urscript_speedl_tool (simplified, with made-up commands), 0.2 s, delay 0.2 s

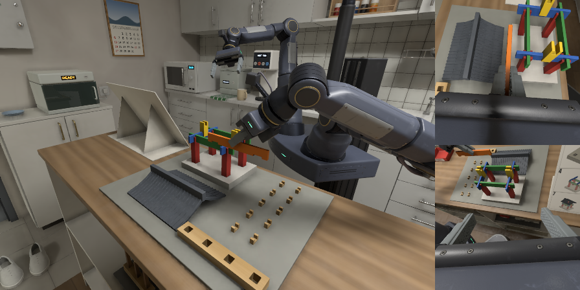R 34 67 974, -17 66 -74, -91 19 38, 110. L 49 207 526, -54 69 47, 66 0 76, 7. Base. Camera 1269, 0 38 92, 100 -1 0

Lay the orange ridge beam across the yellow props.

right: speedl(in_tool([0.000, 0.003, 0.000, 0.00, 0.00, 0.00]), a=5)
right: rq_move(0)
left: speedl(in_tool([0.199, 0.088, 0.083, 0.00, 0.00, 0.00]), a=5)
left: rq_move(255)
set_base([0.000, 0.000, 0.00])
